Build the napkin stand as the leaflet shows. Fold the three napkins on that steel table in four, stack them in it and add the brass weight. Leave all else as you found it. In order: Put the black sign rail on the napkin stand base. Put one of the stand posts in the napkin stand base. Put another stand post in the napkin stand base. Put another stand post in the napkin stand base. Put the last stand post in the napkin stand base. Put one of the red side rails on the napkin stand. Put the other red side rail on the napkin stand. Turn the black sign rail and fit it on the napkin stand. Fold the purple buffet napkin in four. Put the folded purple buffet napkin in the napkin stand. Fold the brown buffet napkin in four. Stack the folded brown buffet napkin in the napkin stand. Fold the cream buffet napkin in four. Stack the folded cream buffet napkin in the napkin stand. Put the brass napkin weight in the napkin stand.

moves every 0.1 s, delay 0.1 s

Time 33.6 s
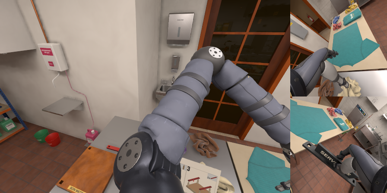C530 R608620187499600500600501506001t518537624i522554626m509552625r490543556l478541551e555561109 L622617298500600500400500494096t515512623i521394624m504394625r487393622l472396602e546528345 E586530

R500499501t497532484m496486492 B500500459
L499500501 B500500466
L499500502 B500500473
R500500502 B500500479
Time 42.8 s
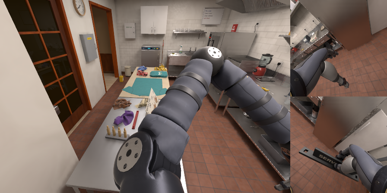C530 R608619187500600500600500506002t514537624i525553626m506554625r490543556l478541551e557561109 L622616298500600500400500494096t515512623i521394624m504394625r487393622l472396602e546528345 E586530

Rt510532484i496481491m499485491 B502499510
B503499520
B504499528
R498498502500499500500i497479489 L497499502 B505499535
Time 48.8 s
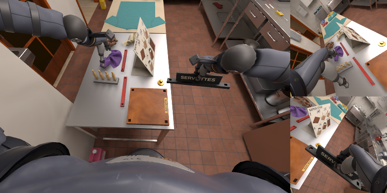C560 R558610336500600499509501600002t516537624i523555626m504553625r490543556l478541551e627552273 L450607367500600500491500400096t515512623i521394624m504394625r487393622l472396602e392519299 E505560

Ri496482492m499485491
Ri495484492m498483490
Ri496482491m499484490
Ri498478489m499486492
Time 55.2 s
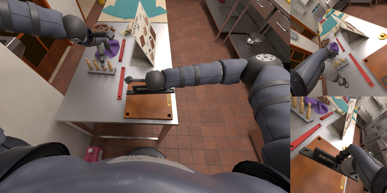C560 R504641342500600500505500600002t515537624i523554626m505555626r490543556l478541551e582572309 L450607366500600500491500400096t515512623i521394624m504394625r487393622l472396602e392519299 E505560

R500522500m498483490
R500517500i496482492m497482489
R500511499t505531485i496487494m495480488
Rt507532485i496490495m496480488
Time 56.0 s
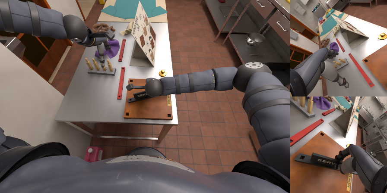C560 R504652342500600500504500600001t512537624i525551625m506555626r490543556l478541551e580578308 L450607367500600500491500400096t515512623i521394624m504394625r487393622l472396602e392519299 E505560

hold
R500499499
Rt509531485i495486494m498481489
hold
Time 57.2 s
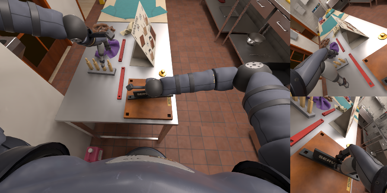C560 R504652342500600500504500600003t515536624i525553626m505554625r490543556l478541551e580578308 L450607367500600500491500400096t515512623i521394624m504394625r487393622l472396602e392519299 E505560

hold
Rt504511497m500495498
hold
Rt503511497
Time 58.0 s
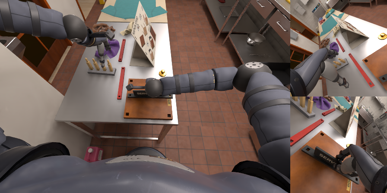C560 R504652342500600500504500600004t516535625i524554625m506553625r490543556l478541551e580578308 L450607367500600500491500400096t515512623i521394624m504394625r487393622l472396602e392519299 E505560

hold
hold
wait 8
R500501500
R500503500
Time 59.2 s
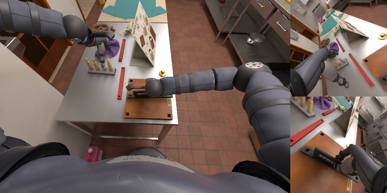C560 R504652342500600500504500600004t516535625i525554626m506554625r490543556l478541551e580578308 L450607367500600500491500400096t515512623i521394624m504394625r487393622l472396602e392519299 E505560

R500506500
R501508500
R501508500
R501508500
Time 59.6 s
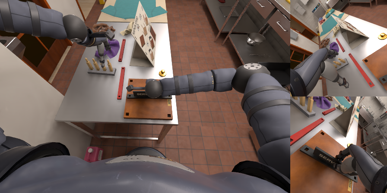C560 R504654342500600500504500600004t516535625i525554626m506554625r490543556l478541551e580579308 L450607367500600500491500400096t515512623i521394624m504394625r487393622l472396602e392519299 E505560

R500507500
R500505499
hold
hold
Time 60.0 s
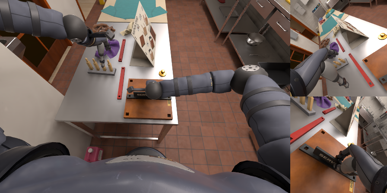C560 R504656343500600500504500600003t516535625i524553626m506553625r490543556l478541551e579581308 L450607367500600500491500400096t515512623i521394624m504394625r487393622l472396602e392519299 E505560

hold
R501504500t501506498i499497499m500499499
Rt499500500i500500501m500500501
Rt500499500i500502500m500502500
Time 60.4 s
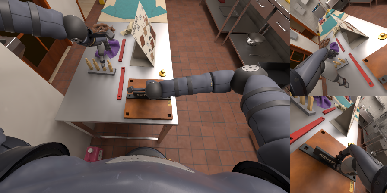C560 R504656343500600500504500600004t516535625i524553626m506553625r490543556l478541551e579581308 L450607367500600500491500400096t515512623i521394624m504394625r487393622l472396602e392519299 E505560

Rt500497500i500504500m500503500
Rt500496499i499502498m500504499
Rt500493500i501511499m500508500r500499502l500499501
Rt500488499i500518498m500515500r500497503l501498505
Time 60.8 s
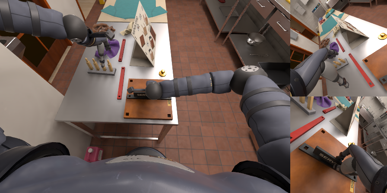C560 R505657342500600500504500600008t516532625i524554627m506556625r490543556l478541551e579581307 L450607367500600500491500400096t515512623i521394624m504394625r487393622l472396602e392519299 E505560

Rt500492500i500515500r500498506l500499504
Rr500499504
Rt499500500l501499504
Rr500500502l501499504
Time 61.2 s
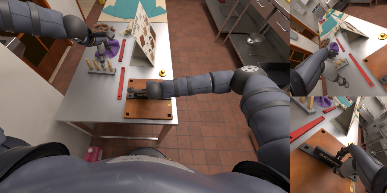C560 R505657342500600500504500600034t516522625i524571626m506571625r490540561l478540555e579581307 L450607367500600500491500400096t515512623i521394624m504394625r487393622l472396602e392519299 E505560

Rr500500502l501499504
Rr500500502
Rr500500502
Rr500500502
Rr500500502
hold
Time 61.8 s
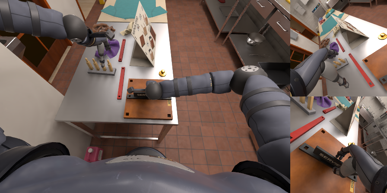C560 R504657342500600500504500600034t515522625i524571626m506572625r490540564l479539559e579581307 L450607367500600500491500400096t515512623i521394624m504394625r487393622l472396602e392519299 E505560

hold
R500490500
R500478500
R501465500500501501500
R506457499
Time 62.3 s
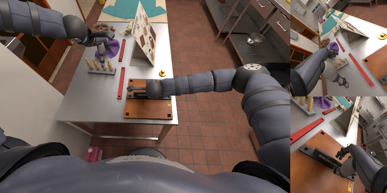C560 R504654342500600500504500600034t515522625i524571626m506572625r490540566l479539560e580579308 L450607367500600500491500400096t515512623i521394624m504394625r487393622l472396602e392519299 E505560

R517458497500500500500
R529465494
R537471493
R539476493
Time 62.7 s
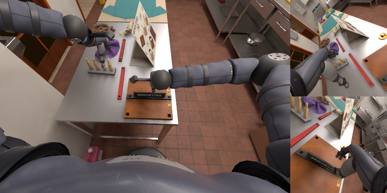C560 R511636341500600500504500600034t515522625i524571626m506572625r490540566l479539560e590568307 L450607367500600500491500400096t515512623i521394624m504394625r487393622l472396602e392519299 E505560

R533482494
R524487495
R512493498
hold
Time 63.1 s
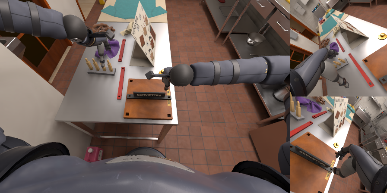C560 R525627338499600500504500600034t515522625i524571626m506572625r490540566l479539560e603562300 L450607367500600500491500400096t515512623i521394624m504394625r487393622l472396602e392519299 E505560

R499500500
hold
hold
R500500499
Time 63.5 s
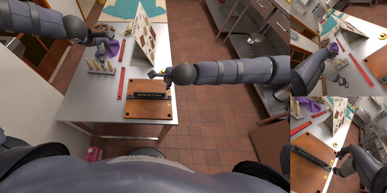C560 R526627338500600500504500600034t515522625i524571626m506572625r490540566l479539560e604561299 L450607367500600500491500400096t515512623i521394624m504394625r487393622l472396602e392519299 E505560

R499501497498501502500
R498503495496502503500
R497505492494502505500
R495506489492503507500
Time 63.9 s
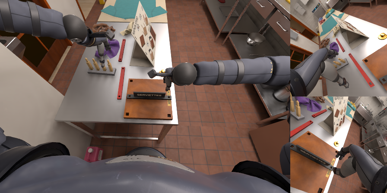C560 R525627336496600496506504600034t515522625i524571626m506572625r490540566l479539560e604562299 L450607367500600500491500400096t515512623i521394624m504394625r487393622l472396602e392519299 E505560

R494506486491504508500
R492506484489505510500e505503496
R491506481487506512500
R489505479485507513500
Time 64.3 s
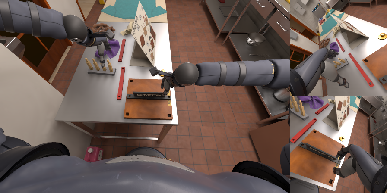C560 R522630331484598484510517598034t515522625i524571626m506572625r490540566l479539560e606564297 L450607367500600500491500400096t515512623i521394624m504394625r487393622l472396602e392519299 E505560

R487503476483508514500
R486500476481510516500
R485497475480512518500e509508490
R483493475479513519500
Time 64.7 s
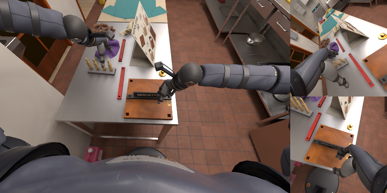C560 R515630319457582463516548587034t515522625i524571626m506572625r490540566l479539560e609568294 L450607367500600500491500400096t515512623i521394624m504394625r487393622l472396602e392519299 E505560

R482488477477514520500
R482484479475516520500
R483479482474518521500
R484474486472519522500e510509485
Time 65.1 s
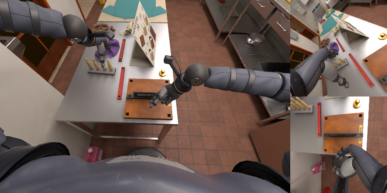C560 R506623308427549453514578561034t515522625i524571626m506572625r490540566l479539560e613572289 L450607367500600500491500400096t515512623i521394624m504394625r487393622l472396602e392519299 E505560

R486470492471520522500e512507484
R489467499470522522500e511508483
R493465505469523523500e511510481
R498464511467524523500e511509480
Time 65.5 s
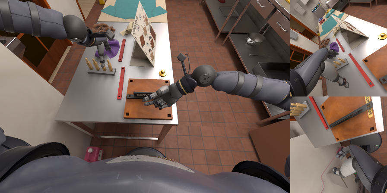C560 R499608307405502469496598519034t515522625i524571626m506572625r490540566l479539560e617576282 L450607367500600500491500400096t515512623i521394624m504394625r487393622l472396602e392519299 E505560

R504464518466524522500e511508480
R510466525465525522500e510508479
R516470530464526522500e510507478
R522474535464526523500e509506479
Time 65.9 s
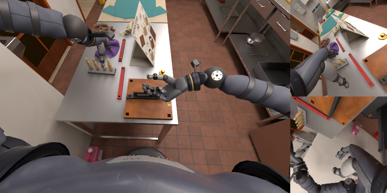C560 R502591317407465515463590476034t515522625i524571626m506572625r490540566l479539560e622580273 L450607367500600500491500400096t515512623i521394624m504394625r487393622l472396602e392519299 E505560

R527478539465526523500
R532483542465526522500
R537489543466526523500
R541494543467527523500
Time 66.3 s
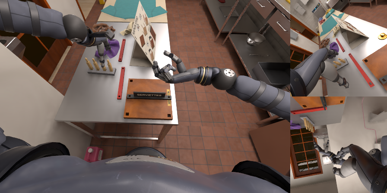C560 R516582337437461568424552460034t515522625i524571626m506572625r490540566l479539560e625582265 L450607367500600500491500400096t515512623i521394624m504394625r487393622l472396602e392519299 E505560

R543499542468527523500
R545505540470527522500
R546512537470526521500e497514490
R547518531470525520500e494519490
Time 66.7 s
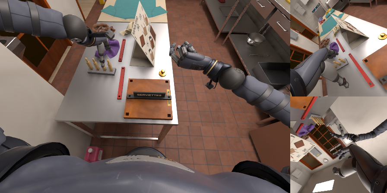C560 R537584356481488597402506482034t515522625i524571626m506572625r490540566l479539560e626586258 L450607367500600500491500400096t515512623i521394624m504394625r487393622l472396602e392519299 E505560

R546524524470523519500e492523488
R543530514470521518500e490525487
R539534505470518518500e489525486
R534536497470515518500e489525485
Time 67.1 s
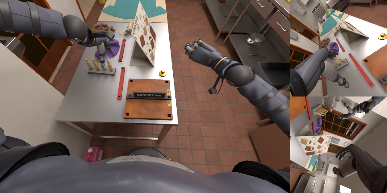C560 R558597364511532594404478519034t515522625i524571626m506572625r490540566l479539560e624594253 L450607367500600500491500400096t515512623i521394624m504394625r487393622l472396602e392519299 E505560

R529535490471512517500e488523485
R525533484474509515500e488522484
R520530480476506515500e487521483
R517527478478504514500e486520484
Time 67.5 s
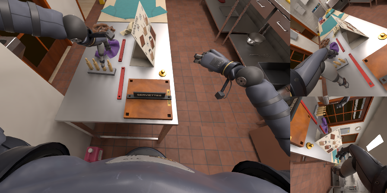C560 R570614358511570570416468545034t515522625i524571626m506572625r490540566l479539560e619604246 L450607367500600500491500400096t515512623i521394624m504394625r487393622l472396602e392519299 E505560

R514523476481502513500e486519484
R512520475484501512500e487517483
R511516475486500512500e487515484
R510513475488500511500e488513484
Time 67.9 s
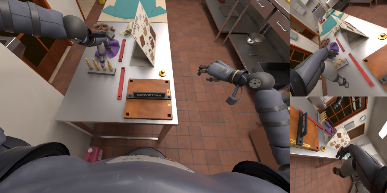C560 R575624347496587549424466556034t515522625i524571626m506572625r490540566l479539560e613612239 L450607367500600500491500400096t515512623i521394624m504394625r487393622l472396602e392519299 E505560

R510512476490499510500e489512485
R509510477492499510500e489510486
R507508479493499509500e490508487
R506506480494498508500e491506489
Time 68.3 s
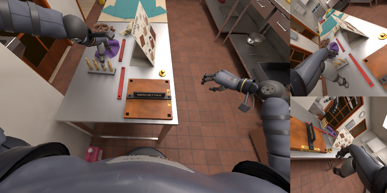C560 R579629336481591536429462560034t515522625i524571626m506572625r490540566l479539560e608617232 L450607367500600500491500400096t515512623i521394624m504394625r487393622l472396602e392519299 E505560

R506505482495498507500e492506490
R505504485496499505500e494504491
R504503488497499504500e496503493
R503502491498499503500e497502495
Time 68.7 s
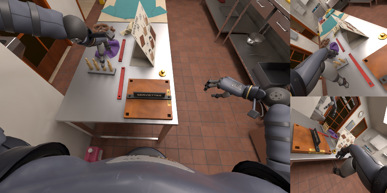C560 R580631328472591530432459561034t515522625i524571626m506572625r490540566l479539560e604620227 L450607367500600500491500400096t515512623i521394624m504394625r487393622l472396602e392519299 E505560

R502501495499500502500
R500500497
hold
R500500500
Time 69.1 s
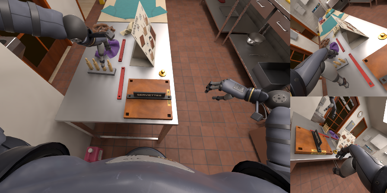C560 R581632326469591529433458561034t515522625i524571626m506572625r490540566l479539560e603621226 L450607367500600500491500400096t515512623i521394624m504394625r487393622l472396602e392519299 E505560

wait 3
L497498500
L491494502502500501500
L484490503503499502500
L478487503503499502500e486501486
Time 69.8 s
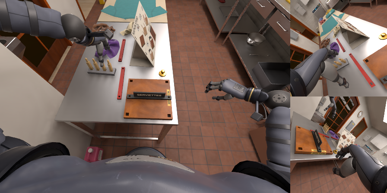C560 R581632326469591528433458561034t515522625i524571626m506572625r490540566l479539560e603621226 L448606367499600501491501400096t515512623i521394624m504394625r487393622l472396602e391518298 E505560

L472483504504499503500e480504481
L466480504505498503500e478505477
L462478502506498504500e476506473
L459477500506498504500e474510470
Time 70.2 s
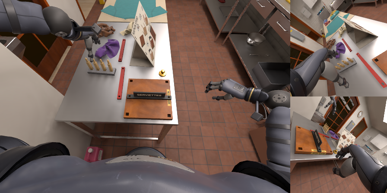C560 R581632326469591528433458561034t515522625i524571626m506572625r490540566l479539560e603621226 L436599369495600507493507400096t515512623i521394624m504394625r487393622l472396602e383519290 E505560

L457478497506498504500e474514468
L456479495506498504500e474518465
L456482492506498504500e475526465
L458485490505499503500e477532466
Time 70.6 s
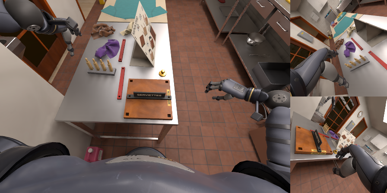C560 R581632326469591528433458561034t515522625i524571626m506572625r490540566l479539560e603621226 L418589369489598516495516401096t515512623i521394624m504394625r487393622l472396602e371526276 E505560

L462488489505500503500e479538467
L467492488505501502500
L473497488504501502500
L480501489503502501500
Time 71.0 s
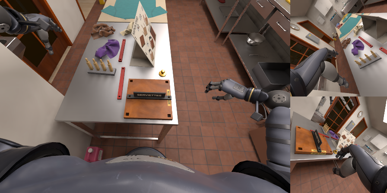C560 R581632326469591529433458561034t515522625i524571626m506572625r490540566l479539560e603621226 L401584364486596524495524403096t515512623i521394624m504394625r487393622l472396602e362543261 E505560

L487505491503504501500e498555485
L493509494503504500500e504559493
L497518498500501498500e509557501
L500532500495497495500e514554508
